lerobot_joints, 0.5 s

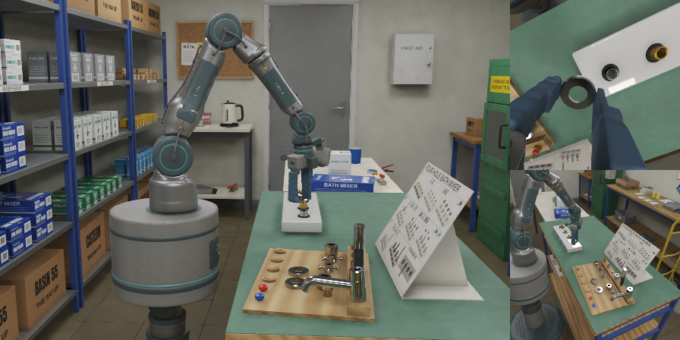R joints -14 18 126 4 32 52, 452 117 127, 6 6 -100, 65 76 8, 54. Torso joints 175. Base. Camera 395 -1672 528, -6 98 -17, 100 6 0
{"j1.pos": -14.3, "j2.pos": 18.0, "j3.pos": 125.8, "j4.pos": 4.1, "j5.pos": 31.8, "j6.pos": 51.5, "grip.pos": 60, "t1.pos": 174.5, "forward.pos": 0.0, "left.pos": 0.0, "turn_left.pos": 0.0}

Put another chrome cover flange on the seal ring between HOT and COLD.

{"j1.pos": -30.0, "j2.pos": 23.0, "j3.pos": 117.1, "j4.pos": 2.8, "j5.pos": 34.5, "j6.pos": 68.4, "grip.pos": 49, "t1.pos": 174.5, "forward.pos": 0.2, "left.pos": 0.2, "turn_left.pos": 0.0}
